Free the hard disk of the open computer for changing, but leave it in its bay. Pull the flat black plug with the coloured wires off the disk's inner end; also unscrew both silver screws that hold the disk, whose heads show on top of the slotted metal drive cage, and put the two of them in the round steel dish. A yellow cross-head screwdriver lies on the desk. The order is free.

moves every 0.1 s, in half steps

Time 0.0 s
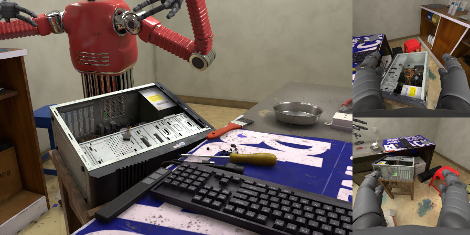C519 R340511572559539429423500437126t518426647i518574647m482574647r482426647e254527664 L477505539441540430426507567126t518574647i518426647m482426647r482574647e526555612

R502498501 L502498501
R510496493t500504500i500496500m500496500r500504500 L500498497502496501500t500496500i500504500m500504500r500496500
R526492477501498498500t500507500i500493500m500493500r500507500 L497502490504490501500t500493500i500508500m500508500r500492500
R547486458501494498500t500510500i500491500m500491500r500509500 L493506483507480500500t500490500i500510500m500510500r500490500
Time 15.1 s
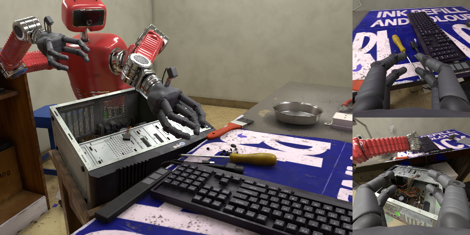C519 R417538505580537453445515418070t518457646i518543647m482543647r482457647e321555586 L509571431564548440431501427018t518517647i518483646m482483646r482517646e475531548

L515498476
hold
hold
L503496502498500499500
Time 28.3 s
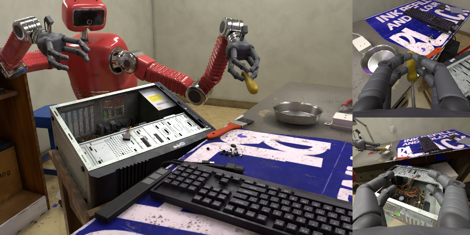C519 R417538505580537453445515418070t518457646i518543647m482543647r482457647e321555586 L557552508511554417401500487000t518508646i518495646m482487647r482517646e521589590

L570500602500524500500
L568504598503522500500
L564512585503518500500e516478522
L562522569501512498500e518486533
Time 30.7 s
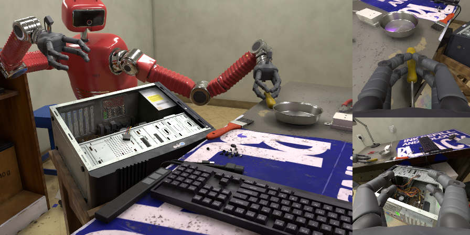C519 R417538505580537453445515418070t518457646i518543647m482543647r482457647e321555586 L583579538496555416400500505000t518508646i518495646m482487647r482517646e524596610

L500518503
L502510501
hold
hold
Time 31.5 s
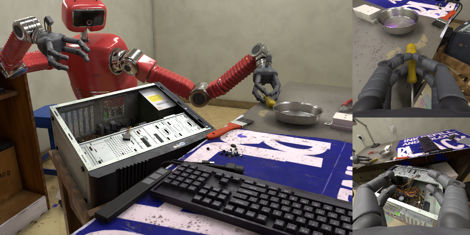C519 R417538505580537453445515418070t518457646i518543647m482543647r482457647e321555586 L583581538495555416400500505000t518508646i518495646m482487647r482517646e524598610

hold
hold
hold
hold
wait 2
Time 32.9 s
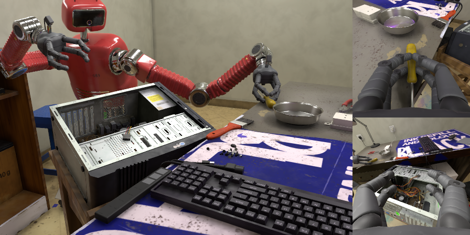C519 R417538505580537453445515418070t518457646i518543647m482543647r482457647e321555586 L583581538496555416400500505000t518508646i518495646m482487647r482517646e524598610

hold
hold
Lt500497499
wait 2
Lt500498499
Lt500505500i500496500m500499499r500500499
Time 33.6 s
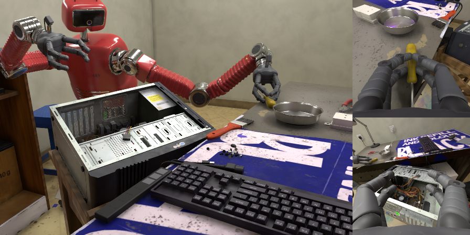C519 R417538505580537453445515418070t518457646i518543647m482543647r482457647e321555586 L583581538496555416400500505000t518508646i518495646m482486647r482517646e524598610

Lt500515501i500483501m500490500r500507500
Lt500519501i500477501m500485500r500512500
Lt500515500i500481500
hold
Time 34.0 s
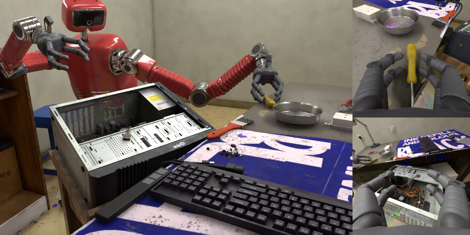C519 R417538505580537453445515418070t518457646i518543647m482543647r482457647e321555586 L583581538496555416400500505038t518528647i518474647m482473647r482527646e524598610

hold
Li500498500
hold
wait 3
L500494500
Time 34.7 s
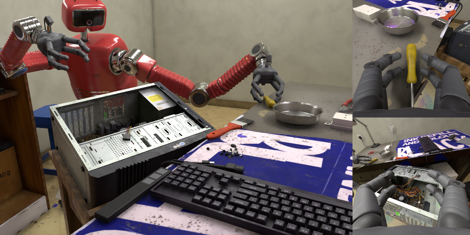C519 R417538505580537453445515418070t518457646i518543647m482543647r482457647e321555586 L583581538496555416400500505042t518529646i518471646m482471647r482529646e524598610

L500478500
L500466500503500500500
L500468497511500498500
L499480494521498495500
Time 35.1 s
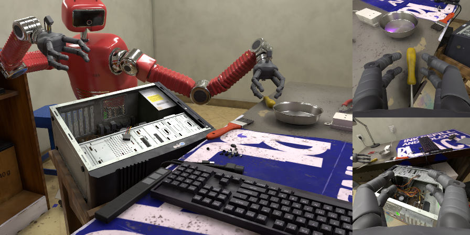C519 R417538505580537453445515418070t518457646i518543647m482543647r482457647e321555586 L583577538496557418400500505042t518529646i518471646m482471647r482529646e525594610

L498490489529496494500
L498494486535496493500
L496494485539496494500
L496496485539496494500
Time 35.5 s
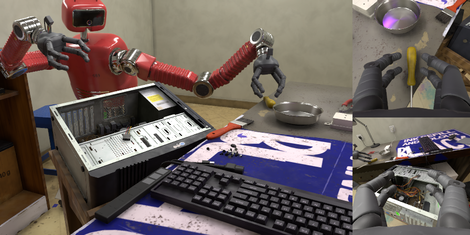C519 R417538505580537453445515418070t518457646i518543647m482543647r482457647e321555586 L582576536500572431400503503042t518529646i518471646m482471647r482529646e528584607

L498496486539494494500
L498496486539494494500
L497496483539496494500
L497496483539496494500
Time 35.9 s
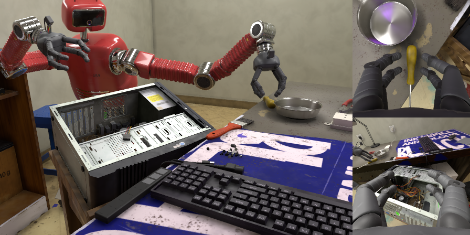C519 R417538505580537453445515418070t518457646i518543647m482543647r482457647e321555586 L582577533506590457400507501042t518529646i518471646m482471647r482529646e529573602

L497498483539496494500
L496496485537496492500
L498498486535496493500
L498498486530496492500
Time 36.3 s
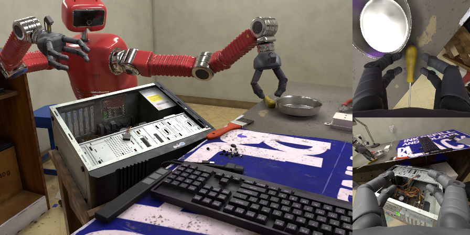C519 R417538505580537453445515418070t518457646i518543647m482543647r482457647e321555586 L581577530511598483401511501041t518529646i518473646m482471647r482529646e527561592

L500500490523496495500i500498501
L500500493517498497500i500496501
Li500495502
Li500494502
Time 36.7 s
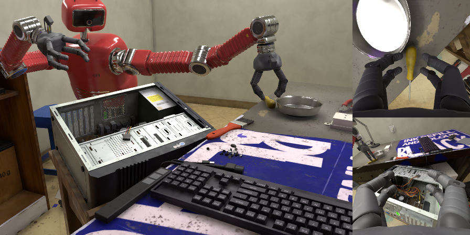C519 R417538505580537453445515418070t518457646i518543647m482543647r482457647e321555586 L581576529514599496401514500039t518529646i518474645m482471647r482529646e524555586

Li500494502
Li500493502
L502502504t500499500i500497501m500502500r500498500
L505502511t500498500i500501501m500504500r500497500
L504502518494500501500t500494499i500507499m500509498r500492498
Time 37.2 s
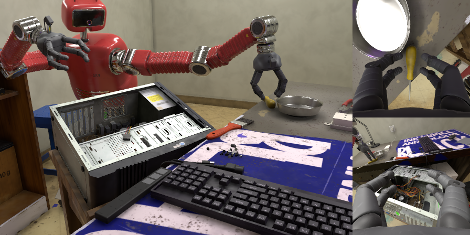C519 R417538505580537453445515418070t518457646i518543647m482543647r482457647e321555586 L581577529514599496401514501038t518528646i518475646m482473646r482527646e524555587

L502504521490502500500t500493499i500509498m500510498r500490498
L500502524487504498500t500501501i500497501m500498501r500502501e523542546
L501502526485504497500e523540551
L501502526485502497500e519536548
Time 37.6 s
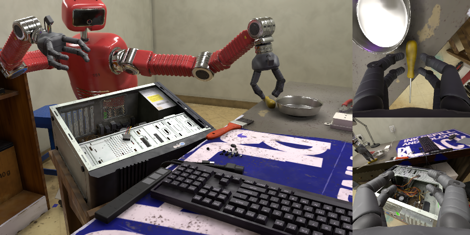C519 R417538505580537453445515418070t518457646i518543647m482543647r482457647e321555586 L581577534516598487401516501035t518526647i518476646m482476647r482525646e528563595

L503506524487502498500t500501500i500497500m500497500
L502508518488502499500
L502510511492502501500
L503516507
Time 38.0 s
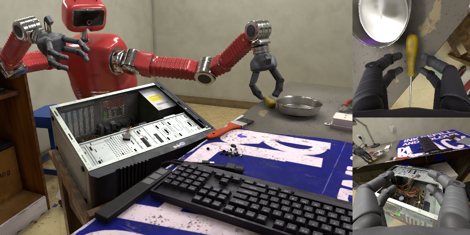C519 R417538505580537453445515418070t518457646i518543647m482543647r482457647e321555586 L581579537517596479401517501038t518527647i518473647m482473647r482527647e530569602

L503518500497500500500
L504518498498500499500
L504510498
hold
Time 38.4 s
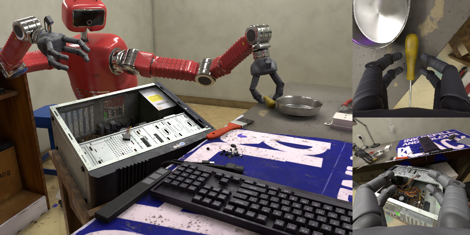C519 R417538505580537453445515418070t518457646i518543647m482543647r482457647e321555586 L582583537517596478402517501038t518527647i518473647m482473647r482526646e530571604

hold
hold
L502500501t500498500i500502500m500502500r500499500
L502498501t500495500i500505500m500505500r500496500
Lt500495500
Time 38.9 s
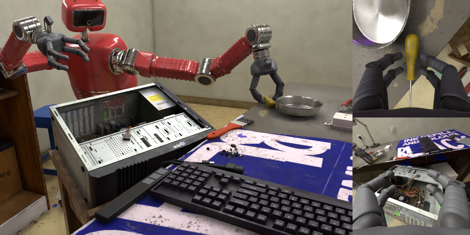C519 R417538505580537453445515418070t518457646i518543647m482543647r482457647e321555586 L582583537517596478402517501034t518525647i518475646m482475647r482525646e530571604

Lt500495500i500505500m500505500r500496500
Lt500495500i500505500m500505500r500496500
Lt500495500i500505500m500505500r500496500
Lt500495500i500505500m500505500r500496500
